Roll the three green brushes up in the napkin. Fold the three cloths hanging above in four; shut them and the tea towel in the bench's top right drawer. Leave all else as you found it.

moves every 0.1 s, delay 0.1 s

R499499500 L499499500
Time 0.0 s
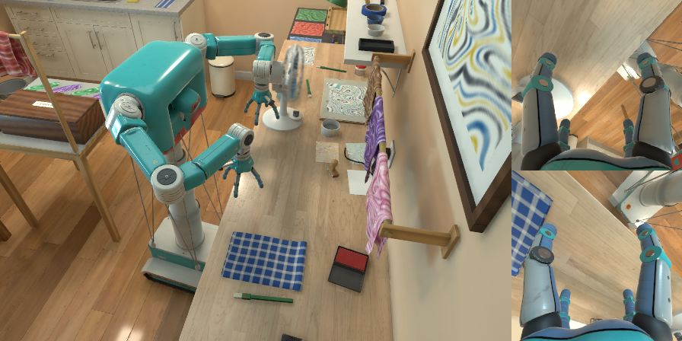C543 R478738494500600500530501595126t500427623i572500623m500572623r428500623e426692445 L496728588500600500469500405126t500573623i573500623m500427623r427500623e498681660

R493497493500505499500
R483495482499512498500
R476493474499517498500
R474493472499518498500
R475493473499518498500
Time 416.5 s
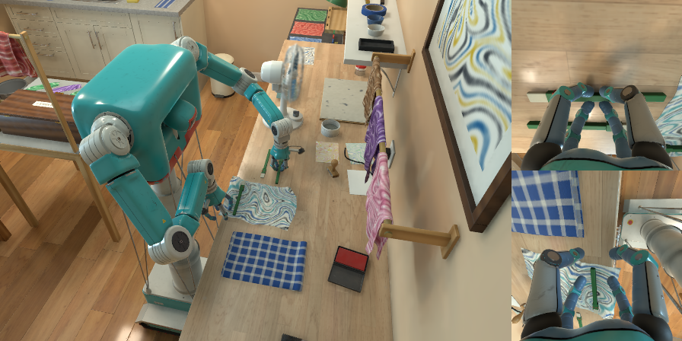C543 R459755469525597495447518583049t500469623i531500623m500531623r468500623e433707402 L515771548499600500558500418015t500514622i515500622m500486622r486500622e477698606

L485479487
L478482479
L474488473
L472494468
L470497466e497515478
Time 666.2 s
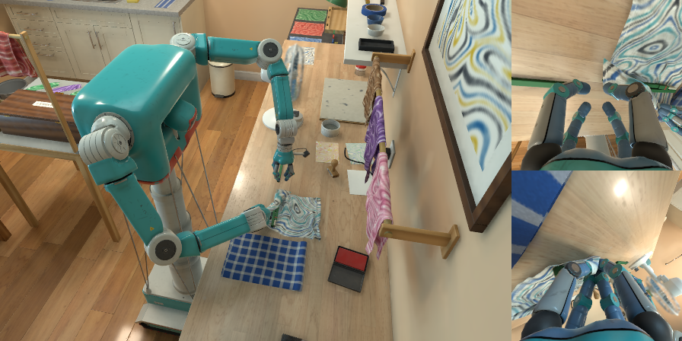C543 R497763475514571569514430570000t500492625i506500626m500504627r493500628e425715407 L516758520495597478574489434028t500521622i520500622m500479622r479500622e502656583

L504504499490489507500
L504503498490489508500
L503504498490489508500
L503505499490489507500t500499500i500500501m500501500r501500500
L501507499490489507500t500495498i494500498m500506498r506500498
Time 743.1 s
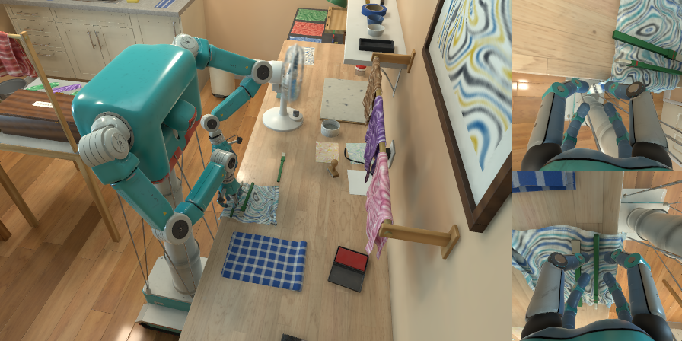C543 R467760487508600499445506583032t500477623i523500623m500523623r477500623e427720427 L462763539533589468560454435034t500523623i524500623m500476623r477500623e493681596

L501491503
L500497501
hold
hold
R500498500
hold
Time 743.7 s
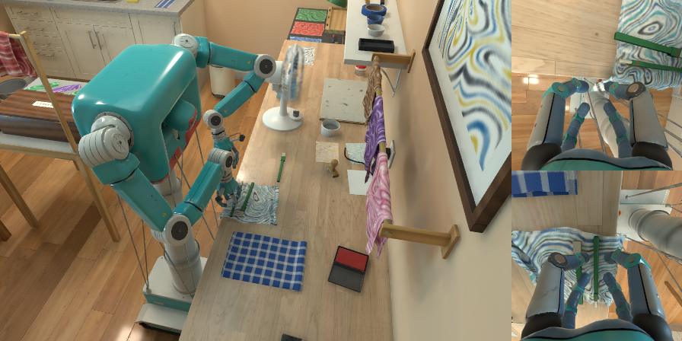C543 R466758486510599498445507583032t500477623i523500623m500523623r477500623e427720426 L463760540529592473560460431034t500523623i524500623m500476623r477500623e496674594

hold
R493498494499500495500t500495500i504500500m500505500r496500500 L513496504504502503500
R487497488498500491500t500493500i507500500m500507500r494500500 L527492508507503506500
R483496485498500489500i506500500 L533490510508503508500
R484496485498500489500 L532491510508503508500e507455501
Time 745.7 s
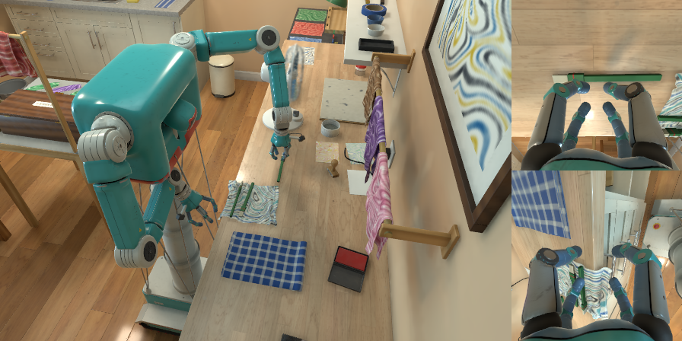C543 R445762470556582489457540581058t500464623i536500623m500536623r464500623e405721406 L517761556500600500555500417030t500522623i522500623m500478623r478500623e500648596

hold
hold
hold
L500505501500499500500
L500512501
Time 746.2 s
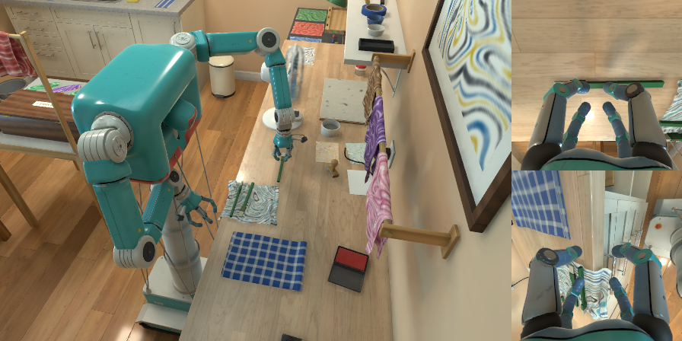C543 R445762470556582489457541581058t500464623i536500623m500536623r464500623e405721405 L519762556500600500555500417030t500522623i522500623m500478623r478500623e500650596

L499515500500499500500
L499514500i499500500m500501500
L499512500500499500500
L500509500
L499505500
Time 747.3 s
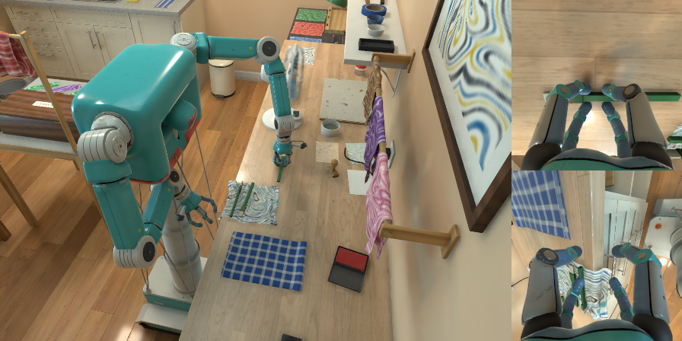C543 R445762470556582489457541581058t500464623i536500623m500536623r464500623e405721405 L518771556500600499557500418023t500517623i518500623m500481623r481500623e500657594

Lt500499500i495500500m500505500r501500500
Lt500498499i498500499m500502499r503500499
L500500501t500494497i493500496m500507496r508500496
Lt500490495i489500494m500511494r513500494
Lt500490495i487500493m500513493r514500493
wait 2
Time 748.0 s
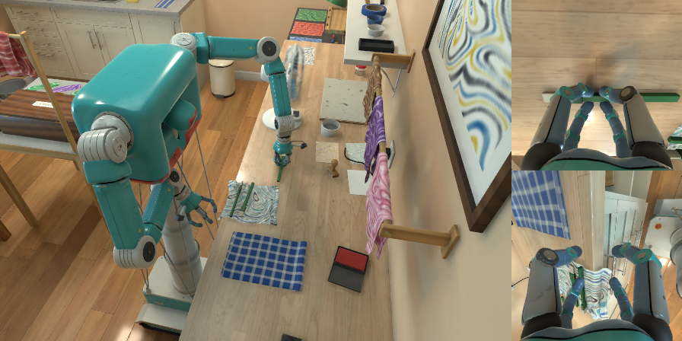C543 R445762470556582489457541581058t500464623i536500623m500536623r464500623e405721405 L519771556500600499557500418015t500514623i514500622m500485622r485500623e500657594

hold
L499496501
L498493501
L496491501
L492493501e501491500
L487494502
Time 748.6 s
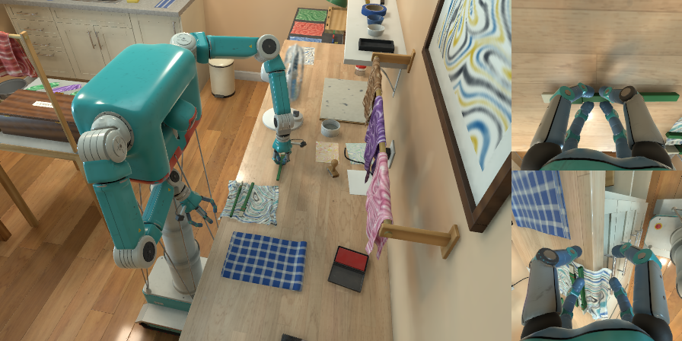C543 R445762470556582489457541581058t500464623i536500623m500536623r464500623e405721405 L517769557500600499557500418015t500514623i514500622m500485622r485500623e500656595

L482495502
L477496504500501500500
L474497504
R499499500 L474498503501501500500
L476499502
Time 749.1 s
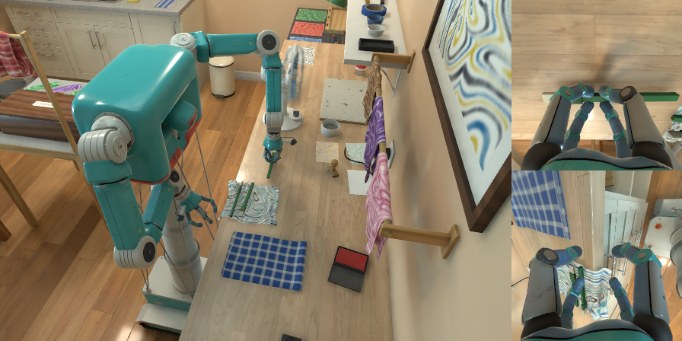C543 R445762470556582489457541581058t500464623i536500623m500536623r464500623e405721405 L506767558500600500556500417015t500514623i514500622m500485622r485500623e499652597

L478500501
L480501500
L482501498
L484502497
L488502496
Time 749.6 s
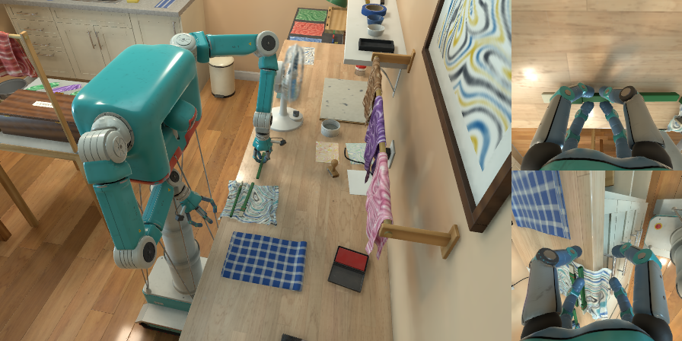C543 R445762470556582489457541581058t500464623i536500623m500536623r464500623e405721405 L496768558500600500556500417015t500514623i514500622m500485622r485500623e499654599

L492502496
L494502495
L496502495
L498501497
hold
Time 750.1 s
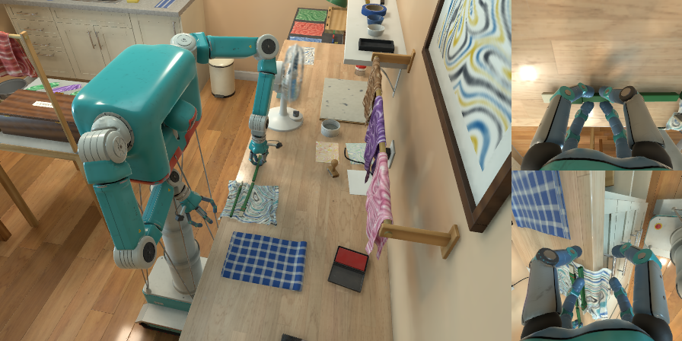C543 R445762470556582489457541581058t500464623i536500623m500536623r464500623e405721405 L492770556500600500556500417015t500514623i514500622m500485622r485500623e499657598

hold
L499499497
L498499495
L498499494
L498499494
L499499494
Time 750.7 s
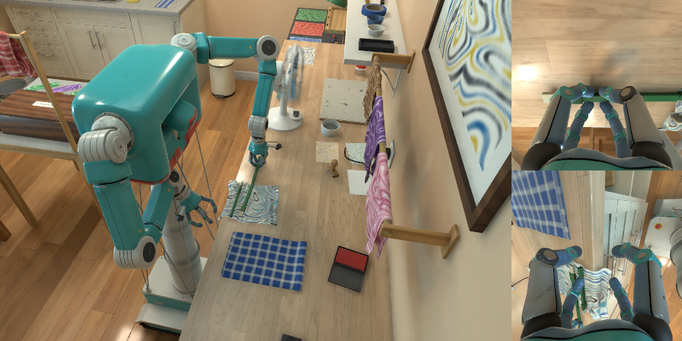C543 R445762470556582489457541581058t500464623i536500623m500536623r464500623e405721405 L492770554500600500556500417015t500514623i514500622m500485622r485500623e499657596

L499499494t500491495i489500495m499511495
L499499494
L498499494
L499499496
L499498499
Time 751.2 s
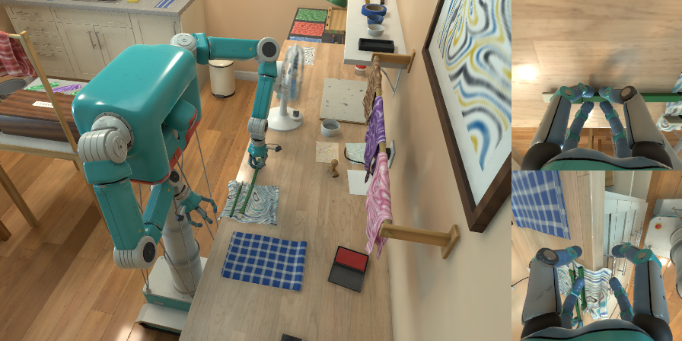C543 R445762470556582489457541581058t500464623i536500623m500536623r464500623e405721405 L492770551500600500556500417015t500514623i514500622m500485622r485500623e500658594

L499495501
L498493501
L498492502
L497492500
L494491492
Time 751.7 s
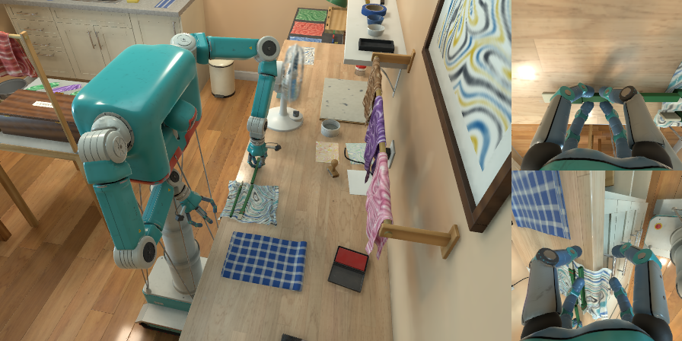C543 R445762470556582489457541581058t500464623i536500623m500536623r464500623e405721405 L491768551500600500556500417015t500514623i514500622m500485622r485500623e500657594

L491491482
L489490477
L489491476m499512495
L489494473m499512494
L488498469m499512494r513500493
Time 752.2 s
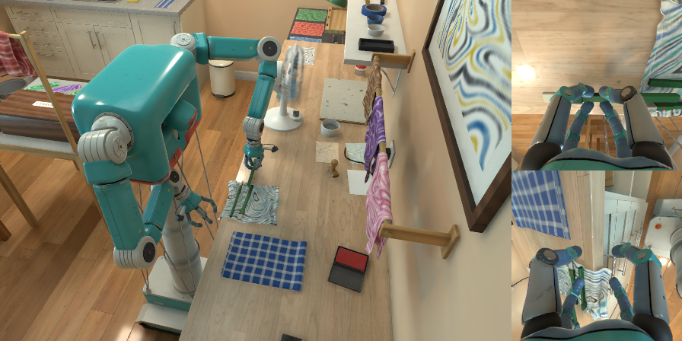C543 R445762470556582489457541581058t500464623i536500623m500536623r464500623e405721405 L487764542500600500556500417015t500514623i514500622m500485622r485500623e501656589

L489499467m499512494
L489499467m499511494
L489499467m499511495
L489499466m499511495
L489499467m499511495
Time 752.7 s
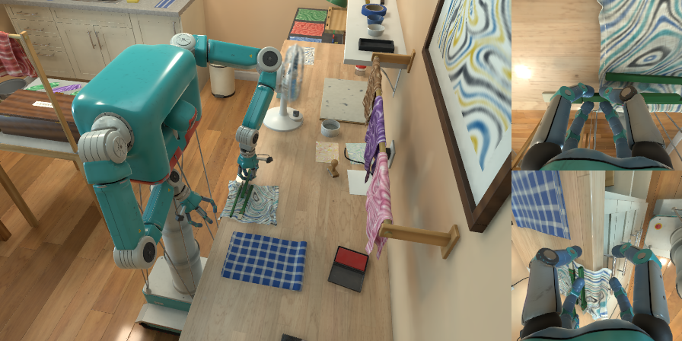C543 R445762470556582489457541581058t500464623i536500623m500536623r464500623e405721405 L481764525500600500556500417015t500514623i514500623m500485622r485500623e502660574

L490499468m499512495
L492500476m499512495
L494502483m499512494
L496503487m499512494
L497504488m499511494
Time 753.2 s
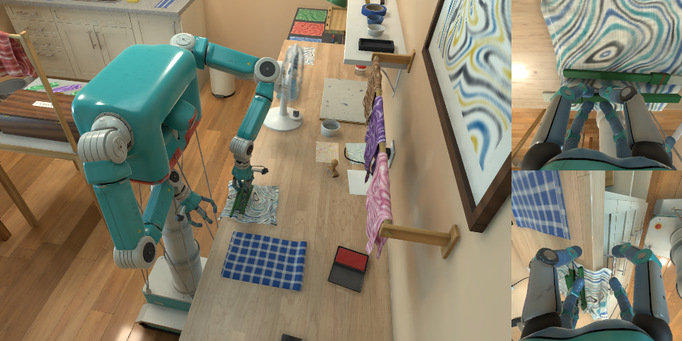C543 R445762470556582489457541581058t500464623i536500623m500536623r464500623e405721405 L477764510500600500556500417015t500513623i514500623m500485623r485500622e500664561

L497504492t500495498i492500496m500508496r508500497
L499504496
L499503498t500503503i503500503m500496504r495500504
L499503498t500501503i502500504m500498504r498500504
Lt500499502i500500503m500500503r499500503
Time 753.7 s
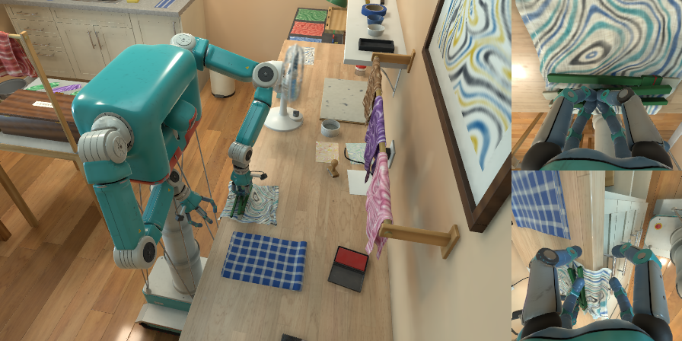C543 R445762470556582489457541581058t500464623i536500623m500536623r464500623e405721405 L476767506500600500556500417003t500508621i508500621m500492620r492500620e499667558

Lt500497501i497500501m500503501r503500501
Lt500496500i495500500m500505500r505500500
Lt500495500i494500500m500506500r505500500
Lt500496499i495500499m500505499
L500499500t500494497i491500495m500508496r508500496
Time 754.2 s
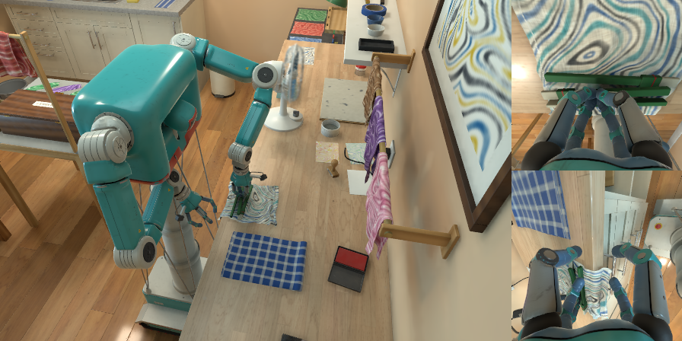C543 R445762470556582489457541581058t500464623i536500623m500536623r464500623e405721405 L476767506500600500556500417001t500507624i508500625m500492624r492500624e498667558

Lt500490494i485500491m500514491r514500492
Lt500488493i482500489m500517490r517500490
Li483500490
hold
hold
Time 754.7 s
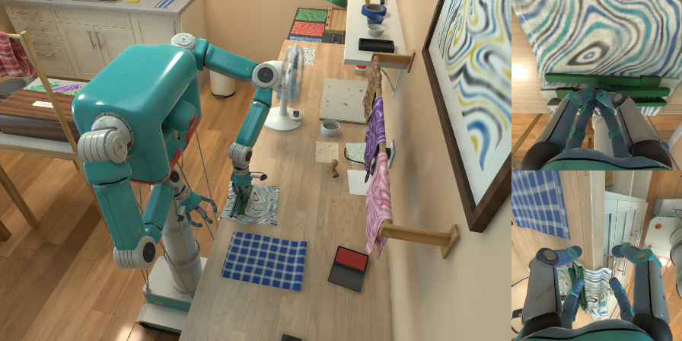C543 R445762470556582489457541581058t500464623i536500623m500536623r464500623e405721405 L476767506500600500556500417000t500506624i507500624m500494624r493500624e498667557

hold
hold
L499494501t500490495i485500492m500514492r514500492
L498490502t500497497i493500495m500506495r506500495
L498488503t500504499i503500498m500497498r497500498
L496488506499500499500t500503499i502500498m500498499r498500499
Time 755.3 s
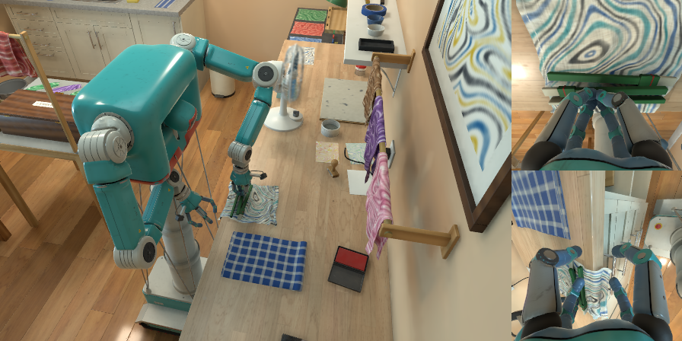C543 R445762470556582489457541581058t500464623i536500623m500536623r464500623e405721405 L476765506500600500556500417000t500506624i507500624m500494624r493500624e499666558

L493489512499501495500t500510500i509500499m500490500r491500500
L491491518499500490500t500515500i516500500m500484500r484500500
L489492522498500488500t500514500
L487492524497500488500
L487493525498500488500
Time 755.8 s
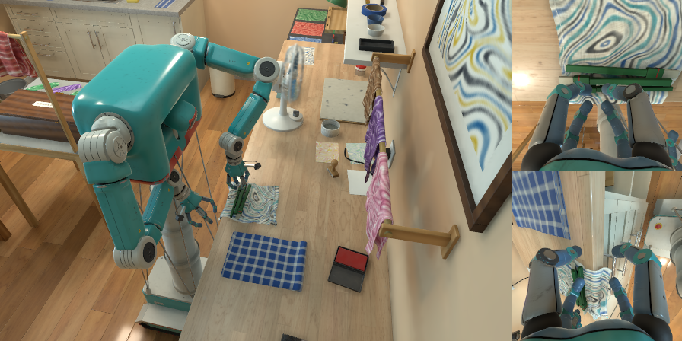C543 R445762470556582489457541581058t500464623i536500623m500536623r464500623e405721405 L472760513512599498555492417028t500521623i520500623m500480623r479500623e500663561

L486495524498500487500t500504500i504500500m500495500r496500500
L486498525498500487500t500509500i509500500m500490500r491500500
L485501525498500488500
L485503525498500488500t500506500
L485504525498500488500i503500500
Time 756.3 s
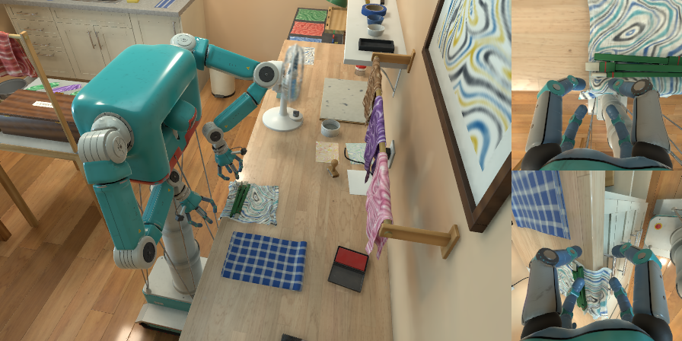C543 R445762470556582489457541581058t500464623i536500623m500536623r464500623e405721405 L466759526534594493551476418049t500531623i531500623m500469623r469500623e499670564

L485505523498500487500
L486506521498500488500t500502500i503500500m500497500r497500500
L488506518498501491500
L490507516499500494500
L492509513499500495500
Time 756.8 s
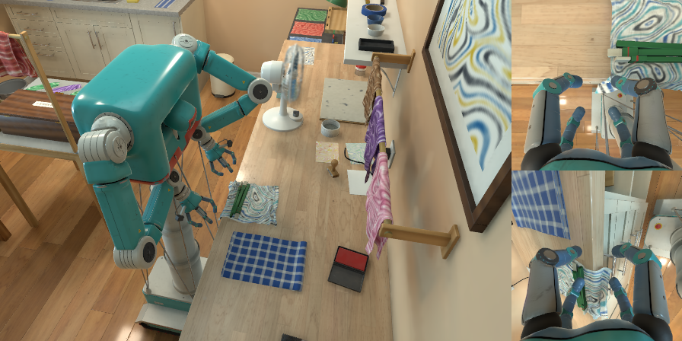C543 R445762470556582489457541581058t500464623i536500623m500536623r464500623e405721405 L459762538552584489544462419057t500535623i535500623m500465623r465500623e493684563

L493509510499500495500
L496505506
hold
hold
hold
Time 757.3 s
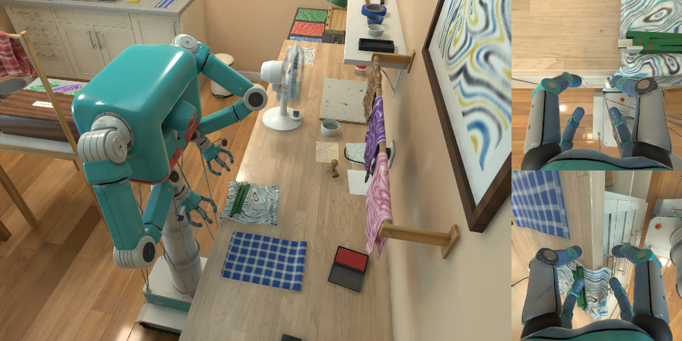C543 R445762470556582489457541581058t500464623i536500623m500536623r464500623e405721405 L456765542558581488542458419058t500535623i536500623m500464623r464500623e490691564

hold
R508496502501500504500t500504500i496500500m500495500r504500500 L507494494501500504500t500496500i496500500m500503500r503500500
R516492505502500508500t500505500i495500500r505500500 L515490489502500509500t500495500i495500500m500504500r504500500
R520490506502500510500t500505500i495500500m500494500 L519488486502500511500t500495500i495500500m500504500
R521491506502500510500t500502500i498500500m500498500r502500500 L520488486502500511500t500496500i496500500m500504500r504500500
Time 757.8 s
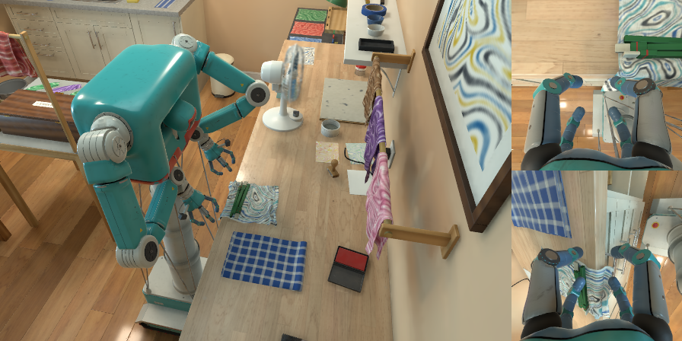C543 R448761471552585490455537581052t500468623i533500623m500533623r467500623e408721406 L459763540553584489544462419053t500532623i533500623m500466623r466500623e493684564

R521492506502500510500t500504499i494500499m500493498r506500499 L519489486502500511500t500500501i499500500m500502500r501500500
R522493506502500510500t500503500i497500500m500496500r503500500 L520490486502500511500t500496499i494500499m500505499r505500499
R525495505502500510500t500504500i495500500m500495500r504500500 L523493485502500510500t500497500i497500500m500502500r502500500
R528497505502500510500t500504501i496500501m500496501r504500501 L526496484502500510500t500495500i496500500m500504501r504500501
R530499504502500510500t500504500i495500500 L528498484502500511500t500496501i496500501m500503501r503500501
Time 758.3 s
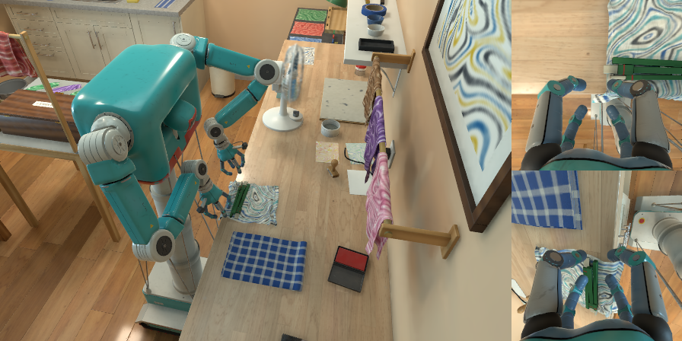C543 R460758474535593493449525582040t500473623i528500623m500526623r472500623e418720411 L470759532535593493551475417043t500527623i527500623m500471622r471500622e501665567

R532500504502500510500t500501500i499500500m500499500r501500500 L529498484502500511500i496500500m500504500r504500500
R533500504503500510500t500505498i493500497m500492497r507500497 L529499484502500510500t500499500i499500500
R533501504503500510500t500501500i499500500m500499500r501500500 L529500483502500510500t500495498i494500498m500507498r506500498
R531502504502500510500t500504499i494500498m500494498r506500498 L528501484502500511500t500499499i499500500m500503500r503500500e500487493
R530504504502499510500t500500501i500500501m500501501r500500501 L527502485501500510500t500497499i496500499m500503499r503500499e499493491
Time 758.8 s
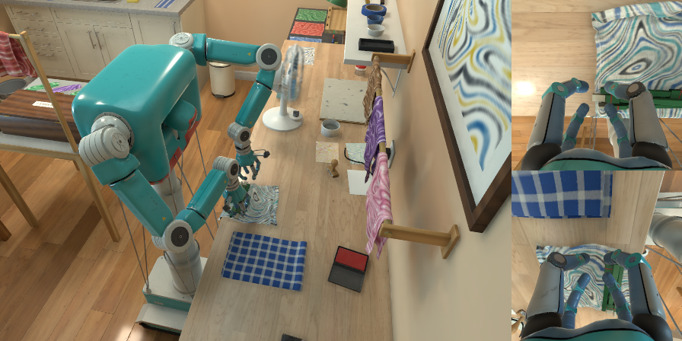C543 R477759477516599497446511583028t500478622i521500622m500520622r478500622e431716418 L486759524516599497554489417033t500523623i523500623m500476623r476500623e502651566

R528507503501499508500t500502499i497500499m500497499r503500499 L526506487501500508500t500501501i500500501m500500501r501500501
R526510502501500506500t500499501i502500501m500502501r498500501 L524509489501500506500t500498499i497500499m500503499r503500499
R522512501501500504500m500502501r499500501 L519512490501500505500t500495498i492500497m500508497r508500497
R518513501501500503500 L516514493500500504500t500501501i501500501m500500501r500500501
R513513500 L511515496500500502500
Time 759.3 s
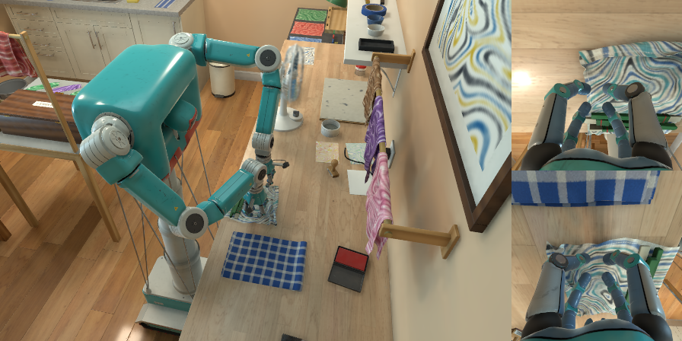C543 R492764478502600500444501583028t500479623i521500623m500520623r479500623e442711426 L499764517502600500555499417025t500519622i518500622m500481622r481500621e502652561

R508513500500500501500 L507513498i505500502m500496502
R503509500 L503509499t500501500
R500505500 L500505500i501500500r499500500
R499503501 L499503500
R499502501 L499502500
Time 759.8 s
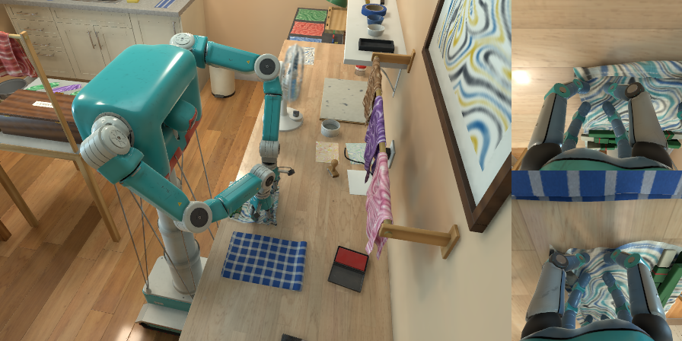C543 R496770478500600500445500583030t500478623i522500623m500521623r478500623e444710429 L503770515500600500555500417030t500522623i522500623m500479623r479500623e501659561

R499501500 L499501500
hold
Rm500501500
R499501500
hold
R501501499 L502500500
R504501499 L505500500
R506501498 L507500500m500499500
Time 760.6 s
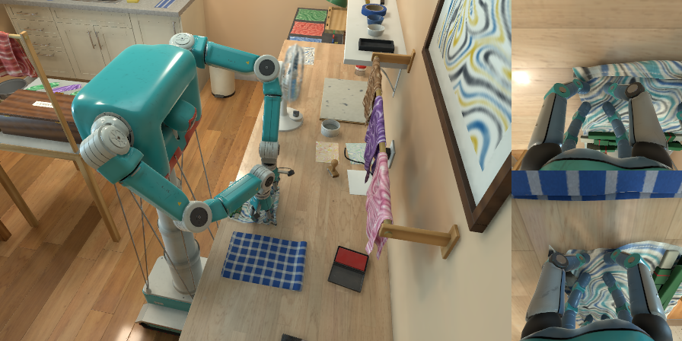C543 R496770478500600500444500583029t500479623i522500623m500521623r478500623e444710429 L503771515500600500555500417029t500522623i521500623m500479623r479500623e501660560

R506501498 L507500500
R506501497 L507500499m500498501
R505501497i500500501 L507500499
R505501497t500498501 L507500500
R506501497 L507500500i501500500
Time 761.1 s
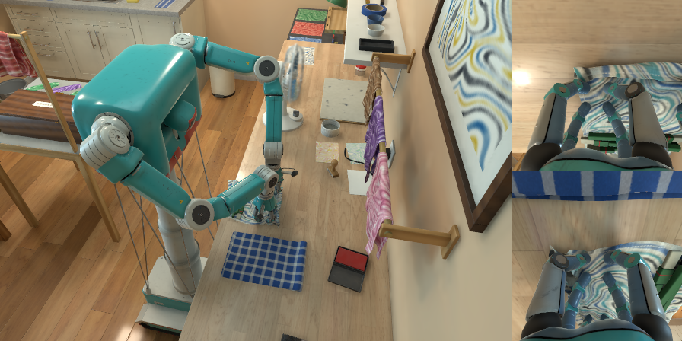C543 R500770477500600500444500583029t500479623i522500623m500522623r479500623e446708430 L507771515500600500555500417030t500521623i521500623m500478623r478500623e501661561

R506501498 L507500500
R506501498 L507500499
R506501497 L507500499m500499501
R506501497t500498501 L506500500
R505501498 L507500500
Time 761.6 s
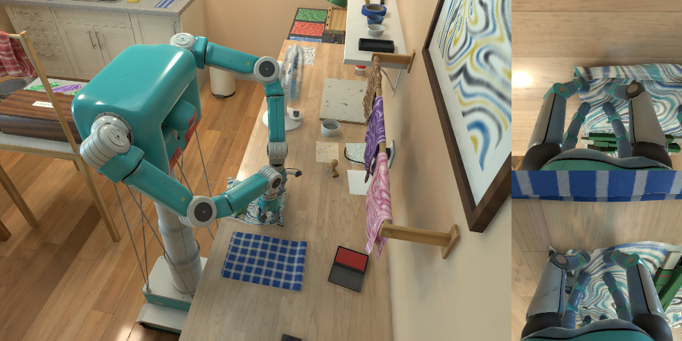C543 R503770477500600500445500583029t500479623i521500623m500522623r479500623e447707432 L510771514500600500555500417030t500521623i522500623m500478623r478500623e500662561

R505501498t500497501i502500501 L507500500e499501498
hold
hold
Rt500498500
hold
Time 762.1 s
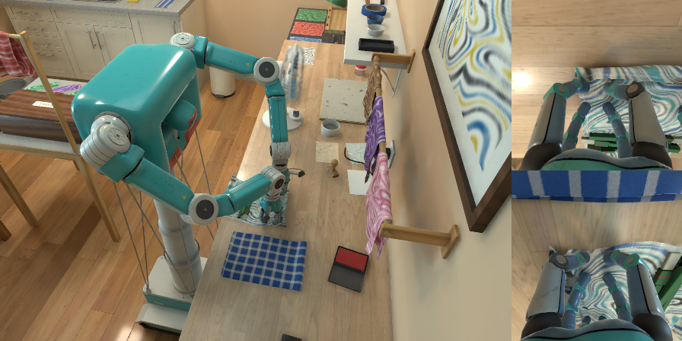C543 R505770476500600500445500583030t500478623i521500623m500522623r478500623e449705433 L513771514500600500555500417030t500521623i522500623m500478623r478500623e500663561

R499500499 L499499500
R496491499 L496490502
R492481500500500499500t500495500i507500500m500505500r495500500 L492481503t500505500i504500500m500495500r496500500
R485478501500500497500t500496500i506500500 L486478506500500497500i505500500r495500500
R477482501499500495500t500498500i504500499 L478482508499500495500i504500500
R471485501499500494500i501500500 L473485511499500494500
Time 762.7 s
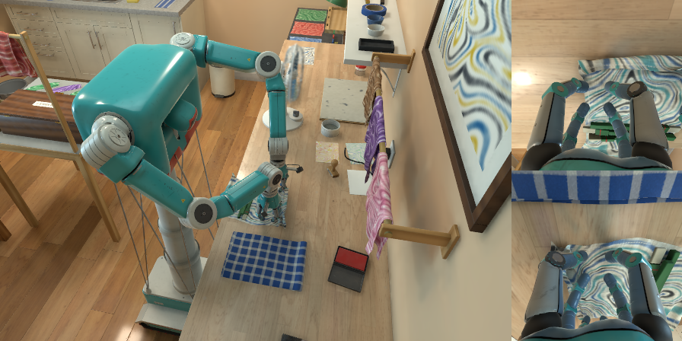C543 R502765476502600500444501583038t500473623i526500624m500525623r475500623e447706428 L510765515502600500555499417037t500525623i525500623m500475624r476500623e501656562

R469488501499500494500 L470488512499500494500
R468490502499500494500e479515488 L469490513499500494500
R468492502498501494500t500496500i504500500m500504500r496500500 L469491514499500494500t500504500i504500500m500496500r496500500
R468495501498501493500t500493500i507500500m500507500r493500500 L470494514499500492500t500507500i507500500m500493500r493500500
R468497500498500491500 L470496513498500491500
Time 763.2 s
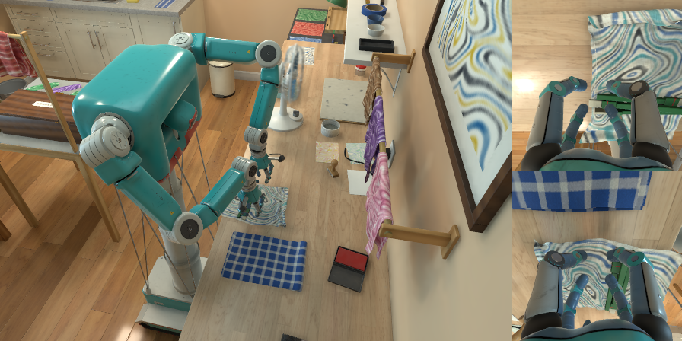C543 R486759477513599498445509583041t500473623i528500623m500527623r473500623e436713421 L495759522513599498554491416041t500527623i527500623m500472623r473500623e502648564

R468498500498500490500 L470499513498500490500
R468499500498500490500r498500500 L470500513498500489500
R468500500498500490500 L470501514498500489500
R468501500498500490500 L470501514498500490500
R468502500498500489500 L470503513498500490500
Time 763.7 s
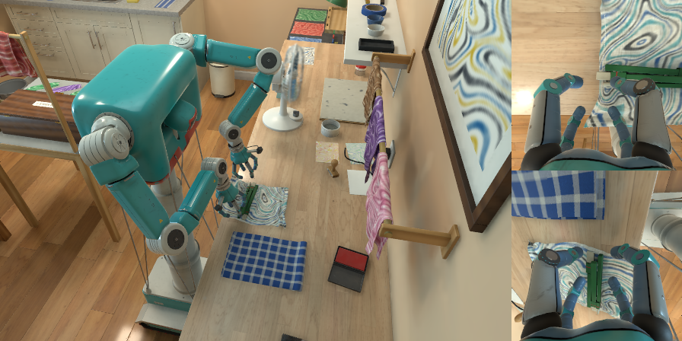C543 R470758476531595494448522583053t500466623i534500624m500533623r467500623e425718414 L480759529531595494551478417054t500533623i533500623m500466624r467500623e502657567

R468503500497500489500t500498500i502500500m500502500r498500500 L470504514498500489500t500502500i502500500m500498500r498500500
R468506500497500489500 L470506514498500488500
R468508501497500487500r498500500 L470509514498500487500t500502500r498500500
R468510501497500486500 L470512514497500486500
R470510501497500487500 L473512513497500487500
